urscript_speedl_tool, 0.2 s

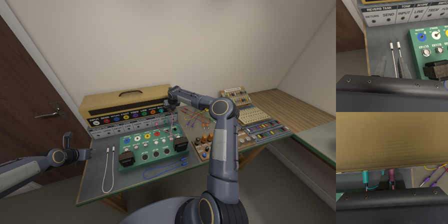R 15 557 674, -12 91 40, 96 0 29, 13. L -415 553 312, -3 80 60, 100 0 5, 28. Base. Head -16 41. Camera 725, 0 66 75, 100 0 0

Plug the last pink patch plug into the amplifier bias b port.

speedl(in_tool([-0.016, -0.003, -0.005, 0.00, 0.00, 0.00]), a=5) # right
rq_move(191) # right
speedl(in_tool([0.002, 0.000, 0.003, 0.00, 0.00, 0.00]), a=5) # left
rq_move(191) # left
set_base([0.003, 0.000, 0.01])
set_head([0.00, 0.00])
